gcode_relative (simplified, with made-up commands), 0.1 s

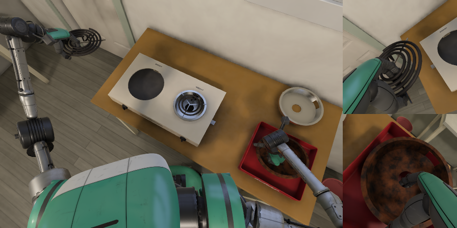R 239 -506 30, 16 18 -97, -55 -80 -24, 89, tips 15 -10 124, 24 98 126, 6 91 126, -11 43 55, -22 42 51. L 626 314 313, -10 7 -99, -89 44 12, 28, tips 14 -27 122, 23 -74 124, 6 -65 125, -10 -43 56, -22 -42 51. Base. Camera 129 -112 888, 35 4 -94, -3 -100 -6

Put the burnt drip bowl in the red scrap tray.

T1 G91 G1 X-0.1 Y-0.5 Z-0.3 A-0.6 B0.3 C-0.1 S96.0
T1 M100 (index) 0.0 3.9 -0.5
T1 M100 (middle) 0.0 9.3 -0.5
T1 M100 (ring) 0.1 -1.2 2.1
T1 M100 (little) 0.3 -0.2 2.3
T2 G91 G1 X0.0 Y0.0 Z0.0 A0.0 B0.0 C0.0 S13.1
